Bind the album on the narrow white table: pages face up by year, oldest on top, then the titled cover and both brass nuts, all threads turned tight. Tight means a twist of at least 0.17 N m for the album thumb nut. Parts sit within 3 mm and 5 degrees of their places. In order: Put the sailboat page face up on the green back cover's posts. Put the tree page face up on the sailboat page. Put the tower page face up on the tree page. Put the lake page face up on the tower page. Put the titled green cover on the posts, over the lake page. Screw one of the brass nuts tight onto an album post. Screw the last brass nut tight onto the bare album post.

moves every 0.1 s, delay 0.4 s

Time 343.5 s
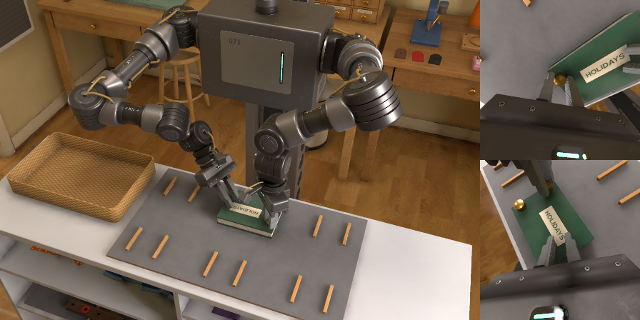C541 R494749492549576456434500425020e398690528 L517749474499600500475500597022e566643463

L502501499500562499500
L502501499500562499500
L501501499500562499500
L501501499500558500500
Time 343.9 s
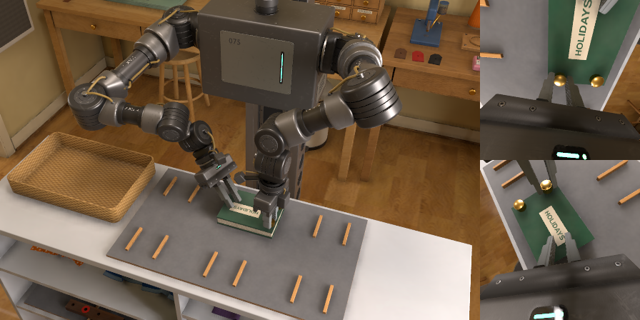C541 R494749492549576456434500425020e398691528 L517749474500600500559500581022e565642463

L501501499500538500500
L501501499500516499500
hold
hold
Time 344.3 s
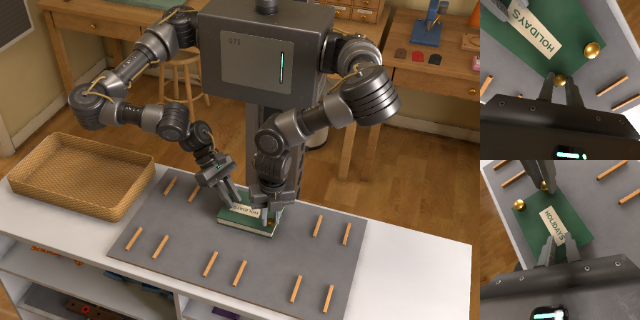C541 R494749492549576456434500425020e398691528 L517749474500600500600500507022e565641464

L501501499500475500511e500500500
L501501499500451500500
L500501499500438500500
L499500500500438499500
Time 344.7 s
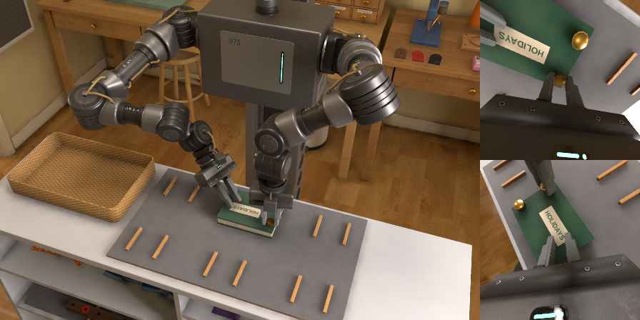C541 R494749492549576456434500425020e398690528 L518749474500600500599500483022e564640464

L499500500500437500500e502506498
L500500500500437500500
L500500499500437500500
L500501500500438500500e503506498
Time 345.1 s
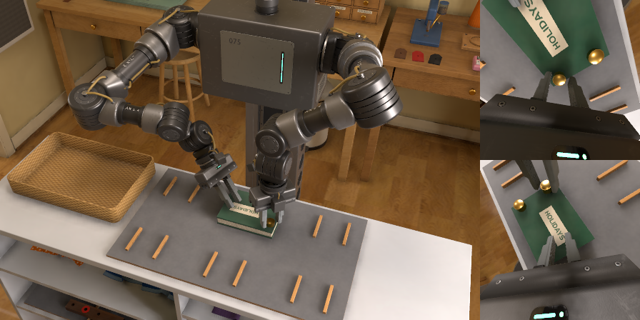C541 R494749492549576456434500425020e398690528 L518749474500600500589500546033e565641463

L500501500500438500500
L500500500500438500500
L500500499500437500500
L500500499500438500500e502505499
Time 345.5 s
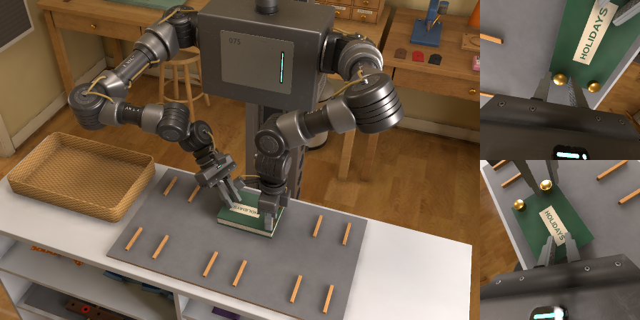C541 R494749492549576456434500425020e398690528 L518749474500600500520500598033e567644462

L500501500500438500500
L499500500500438500500
L500500500500438500500e501506499
L500500499500438500500
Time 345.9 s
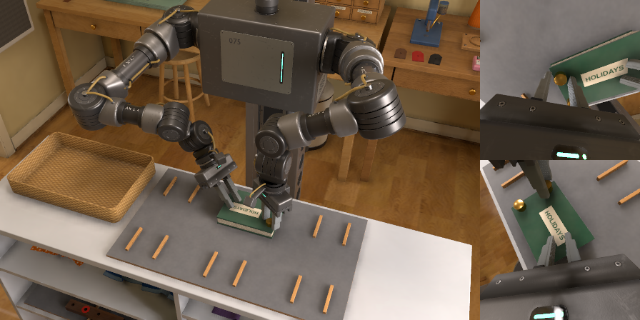C541 R494749492549576456434500425020e398690528 L518749474500600500437500577033e568647461

L500501500500438500500
L500501500500437500500e501506499
L500500499500438499500
L500500500501439500500
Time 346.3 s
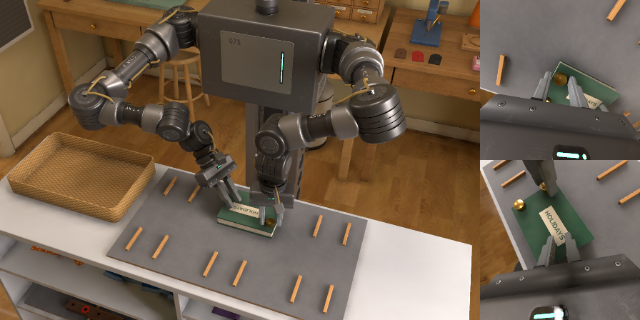C541 R494749492549576456434500425020e398690528 L518749474500600500400500501033e569650461

L499501500501438500500e501507499
L500501499500437500500
L500500499500437500500
L500500500500438500500e503504499
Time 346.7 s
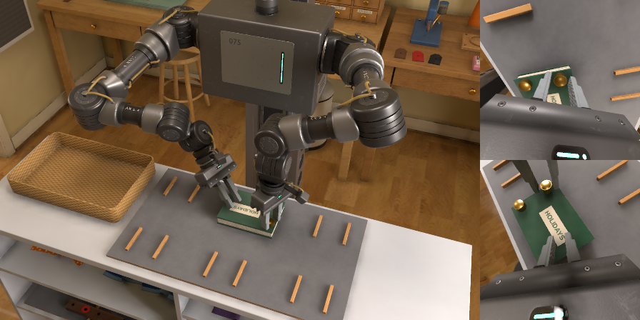C541 R494749492549576456434500425020e398690528 L518749474500600500435500424033e570652460

L500500500500437500500
L499500500500442500500
L500500500500462500500
hold
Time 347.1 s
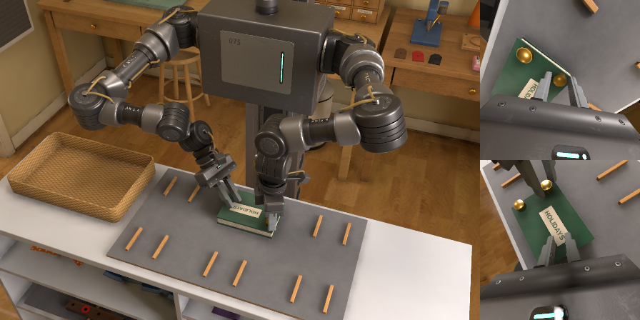C541 R494749492549576456434500425020e398690528 L518749474500600500518500402033e571655460

hold
hold
L499501499500524500483
L499501499500549500500e497494501
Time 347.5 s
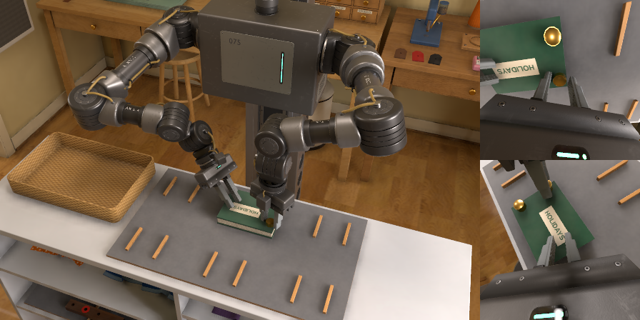C541 R494749492549576456434500425020e398690528 L518749474500600500575500434033e572657459

L500500499500561500500
L500500500500562500500
L500500500500562500500e496493502
L500500500500562500500
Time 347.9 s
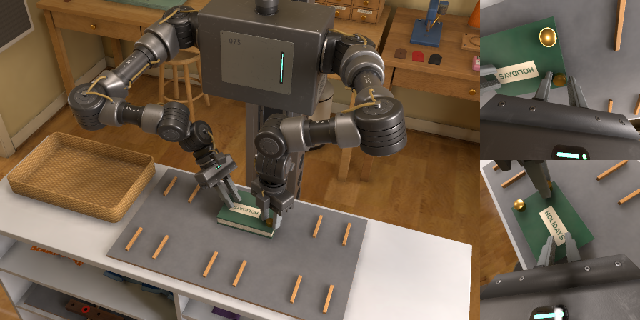C541 R494749492549576456434500425020e398690528 L518749474500600500559500420024e572657459

L500500500500563500490
L500500500500563500500
L500500500500563500500e496492502
L500500500500563500500
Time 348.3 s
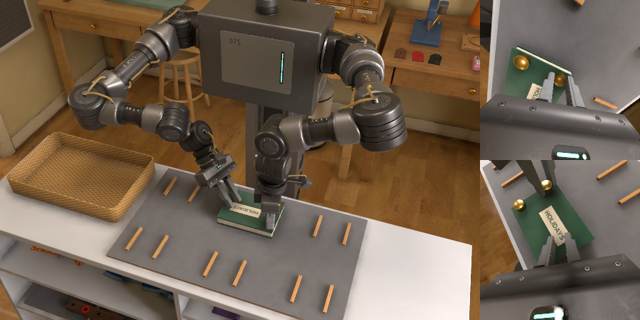C541 R494749492549576456434500425020e398690528 L518749474500600500476500403023e571654460

L500500500500562500500
L501500500500563500500
L501500500500563500500e497492502
L501500500500562500500
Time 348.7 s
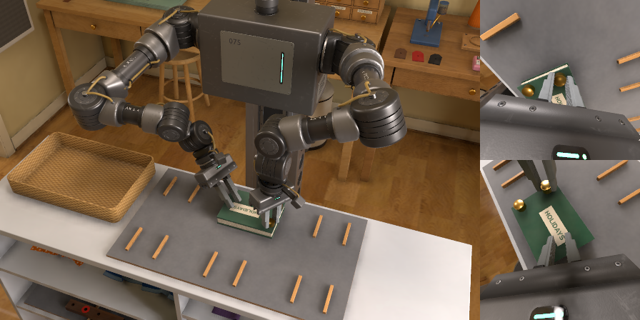C541 R494749492549576456434500425020e398690528 L518749474500600500415500447022e570652460

L501500500500562500500
L501500500500563500500e497493502
L501500500500562500500
L501500500500562500500
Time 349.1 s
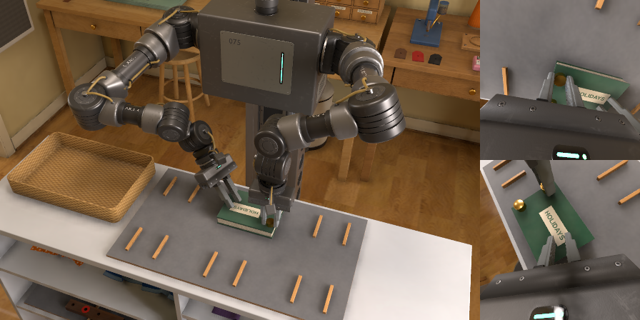C541 R494749492549576456434500425020e398690528 L517749474500600500409500542022e569649461

L501500500500562500500e497492502
L501500500500562500500
L501500500500563500500
L501500500500563500500
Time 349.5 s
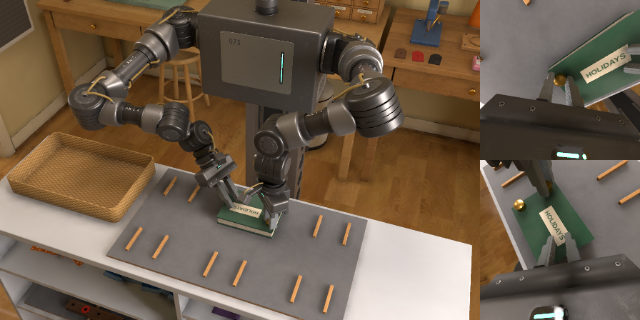C541 R494749492549576456434500425020e398690528 L517749474500600500475500597022e567646462

L501500499500563500500e496492503
L501500499500563500500
L501500499500562500500
L501500499500558500500
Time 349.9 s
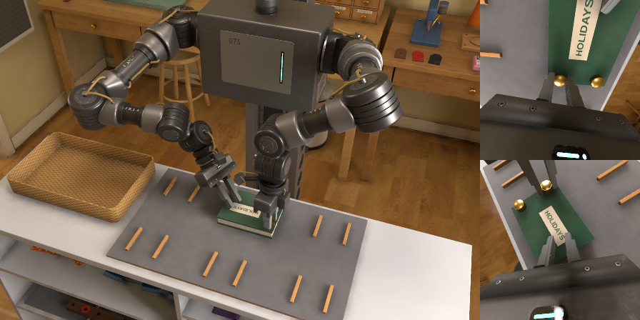C541 R494749492549576456434500425020e398690528 L517749474500600500559500581022e566644463

L501500499500537500500e498494502
L501500499500515500500
hold
hold
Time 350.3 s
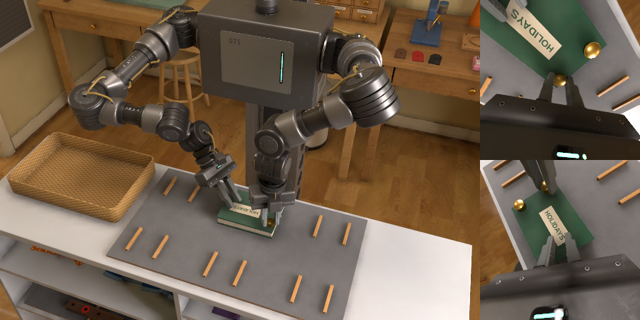C541 R494749492549576456434500425020e398691528 L518749474500600500600500506022e565641464

L500500499500475500511
L500500499500451500500
L500500499500438500500
L500500499500438500500e503505498
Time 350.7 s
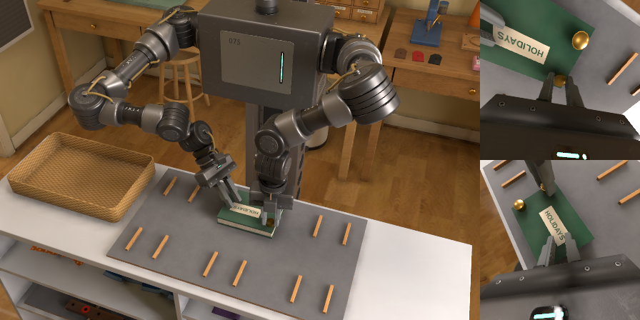C541 R494749492549576456434500425020e398691528 L518749474500600500599500483022e564640464

L500500500500437500500
L500500500500437500500
L500501500500437500500e504506498
L500501500500438500500
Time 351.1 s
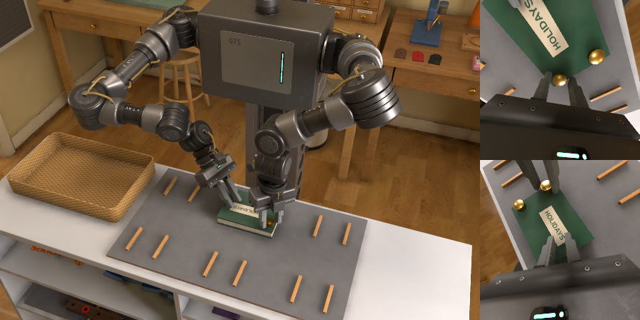C541 R494749492549576456434500425020e398690528 L518749474500600500589500546033e565642463

L500500500500439500500
L500500500500438500500
L500500499500438500500e501505499
L500501499500438500500
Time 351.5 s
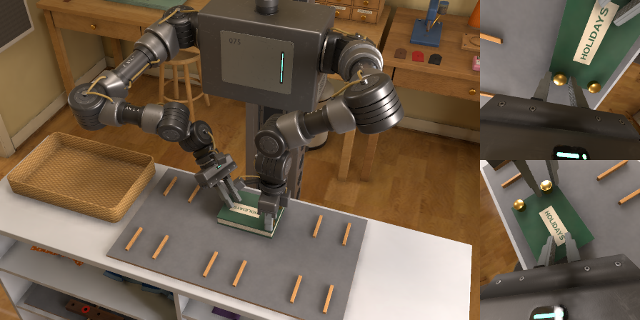C541 R494749492549576456434500425020e398690528 L518749474500600500520500598033e567644462

L499500500500438500500
L500500500500437500500
L500500499500438500500e502504499
L500501499500438500500
